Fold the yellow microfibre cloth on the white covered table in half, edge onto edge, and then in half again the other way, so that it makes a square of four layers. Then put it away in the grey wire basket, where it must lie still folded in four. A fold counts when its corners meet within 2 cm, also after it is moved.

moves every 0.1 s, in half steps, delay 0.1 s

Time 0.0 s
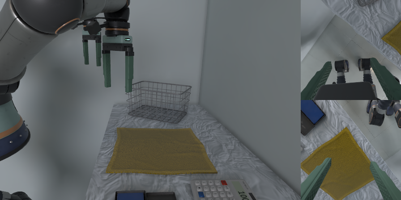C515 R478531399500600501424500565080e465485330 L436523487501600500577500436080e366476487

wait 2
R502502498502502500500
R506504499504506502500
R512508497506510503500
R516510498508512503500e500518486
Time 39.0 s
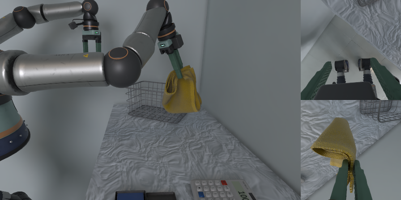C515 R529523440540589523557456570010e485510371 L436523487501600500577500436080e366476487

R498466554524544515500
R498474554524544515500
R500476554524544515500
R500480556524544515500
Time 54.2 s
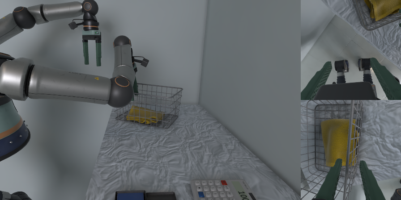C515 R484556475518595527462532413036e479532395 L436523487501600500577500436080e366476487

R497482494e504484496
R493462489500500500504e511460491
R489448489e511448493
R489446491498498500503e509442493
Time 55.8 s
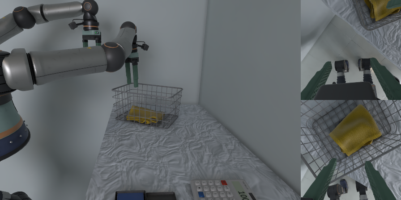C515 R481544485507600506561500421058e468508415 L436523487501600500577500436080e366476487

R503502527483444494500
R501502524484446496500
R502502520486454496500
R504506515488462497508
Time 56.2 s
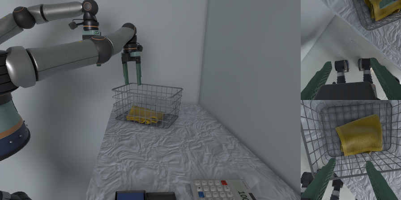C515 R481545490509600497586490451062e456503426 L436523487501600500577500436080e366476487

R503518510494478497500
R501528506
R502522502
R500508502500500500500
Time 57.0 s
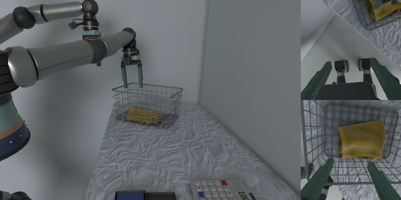C515 R482551492511599495591488460070e452506429 L436523487501600500577500436080e366476487

R500556500496500500500
R500566500496500500500
R502568500496500498500
R502568502496500498500
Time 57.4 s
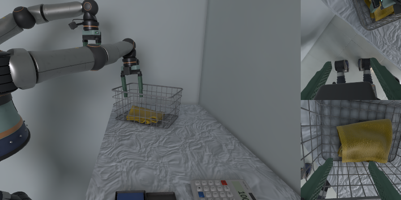C515 R482564492512599491591486460073e453513429 L436523487501600500577500436080e366476487

R500562502496500500500
R498554500
R500548500
R502546500
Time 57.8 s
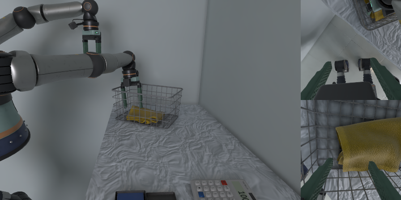C515 R482577492512599490591485460073e451519431 L436523487501600500577500436080e366476487

R500538500
R500528500
R500524500
R500522500
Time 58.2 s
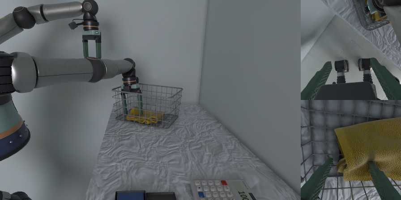C515 R482584492512599490591484460073e450522431 L436523487501600500577500436080e366476487

R500514500
hold
hold
R504506498498500498491
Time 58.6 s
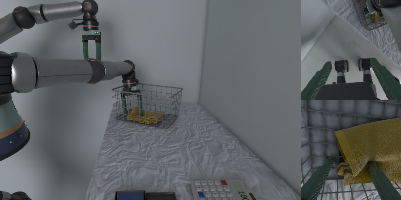C515 R482585492513599490590484460074e450523431 L436523487501600500577500436080e366476487

R508506497497500494481
R509504495497500494500
R509504495497500494490
R509504495497500494490
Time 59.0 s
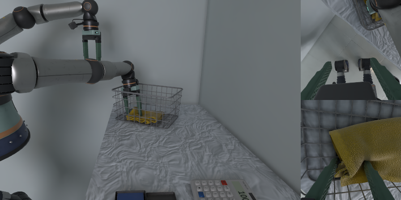C515 R484585491519597487589477461050e449523432 L436523487501600500577500436080e366476487

R509506495497500494490
R509506495496500496490
R509506495496500498490
R509506495498500500490
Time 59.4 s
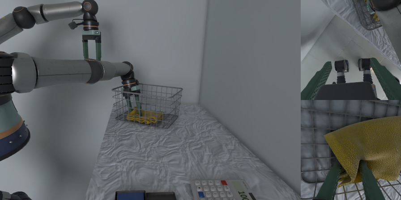C515 R486585490524596485588472461031e447523433 L436523487501600500577500436080e366476487

R509506495500500500490
R509506495500500502490
R509508495500500502490
R504508496500500502491
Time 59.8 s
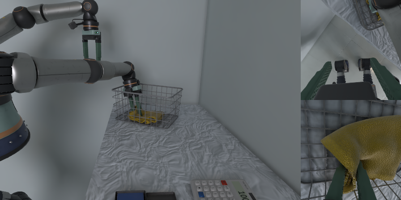C515 R488584490524596485588472462016e448523432 L436523487501600500577500436080e366476487

R502510496500500502492
R502508498500500502493
R502510498500500502493
R502510498500500502493
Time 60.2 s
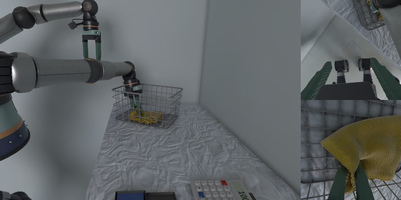C515 R488584490524596485588472462014e448523432 L436523487501600500577500436080e366476487

hold
hold
R506496501508500503500
R510480501518498504500
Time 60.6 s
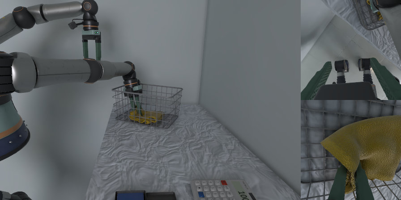C515 R489584490524596487588473461014e451523430 L436523487501600500577500436080e366476487

R516462502525498507500
R517444506529498509494
R517436508531496510494
R519434508531496508494
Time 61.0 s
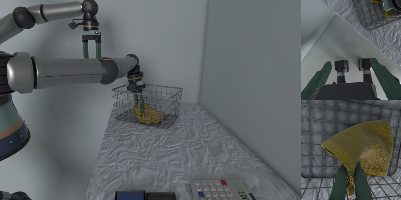C515 R492573491519598507590486459012e467520417 L436523487501600500577500436080e366476487

R523424511529494509500
R525416511527492509500
R525414511525490509500
R525412509525490509500
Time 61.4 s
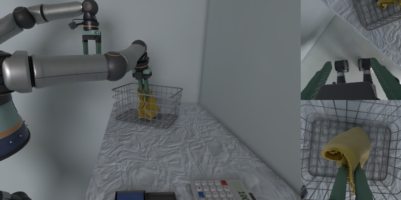C515 R497556493511595528593500463012e473514409 L436523487501600500577500436080e366476487

R519412506522488504500
R514410504518484500500
R508410501517480494500
R506412497515478492500
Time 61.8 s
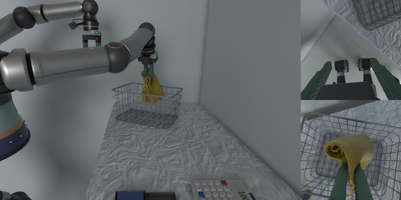C515 R501536494507590543597504475011e475507405 L436523487501600500577500436080e366476487

R503412494513476489500
R503412492511476489500
R502424480505474489500
R504444466497470488500
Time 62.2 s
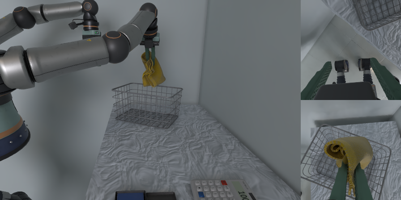C515 R501517491506586551600498493011e475500403 L436523487501600500577500436080e366476487

R505466454487466487500
R506484448479464488500
R507492440476464485500
R505496440476466485500
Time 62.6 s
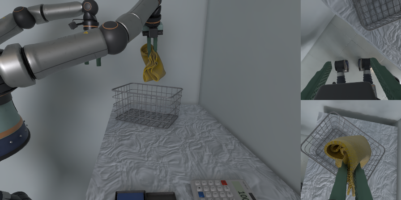C515 R503512480503591541597488520011e474494401 L436523487501600500577500436080e366476487

R504498460483478492500
hold
hold
hold
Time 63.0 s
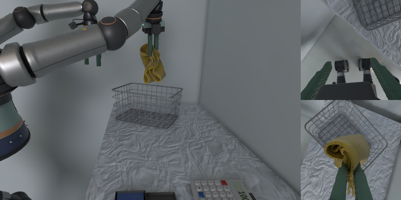C515 R503512475502594534595487530011e473493401 L436523487501600500577500436080e366476487

hold
hold
R500500500500498498500
hold
